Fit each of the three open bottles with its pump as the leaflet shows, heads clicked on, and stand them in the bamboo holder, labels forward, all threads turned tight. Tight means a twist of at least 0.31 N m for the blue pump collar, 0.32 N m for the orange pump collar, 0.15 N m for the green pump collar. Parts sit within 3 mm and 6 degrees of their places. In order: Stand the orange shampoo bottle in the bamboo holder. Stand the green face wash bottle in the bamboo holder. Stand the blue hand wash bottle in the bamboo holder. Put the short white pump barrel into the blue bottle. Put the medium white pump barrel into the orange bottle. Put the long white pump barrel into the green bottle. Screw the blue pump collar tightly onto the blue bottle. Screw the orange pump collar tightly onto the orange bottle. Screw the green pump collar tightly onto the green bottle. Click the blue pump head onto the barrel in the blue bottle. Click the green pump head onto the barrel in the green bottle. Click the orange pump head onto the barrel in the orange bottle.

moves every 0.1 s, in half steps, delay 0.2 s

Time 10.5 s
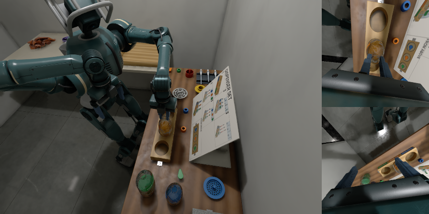C549 R447624357501600500555500583104e377560330 L498657367501600500596499472023e500594441

R552522397500516500500
R556522392500518500475 L500496500
R556524390500518500500 L500476500
R556524390498516499500 L501454502500498500500
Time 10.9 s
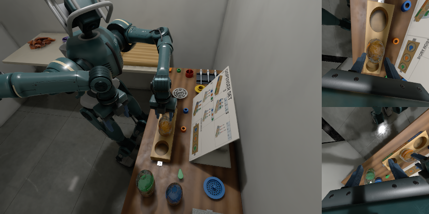C549 R456628338500600500564500577068e382563326 L499657367501600500596499472052e500594441

R556522390498516499500 L510450516500478500500
R555522395498516499500 L521460534500454500500
R546518409498514499500 L540472562500430500500
R536514429499512498500 L554482585500412500500
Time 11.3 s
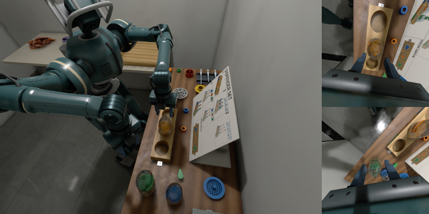C549 R468633314499600501573500568052e395566323 L499650368501600500598499479052e500590443

R527508454499508498500 L560488598500404500500e537466591
R517504472498504499500 L562494600500400500500e530470593
R508502486498502499500 L562498600500400500500e524476593
L562500600501400502500
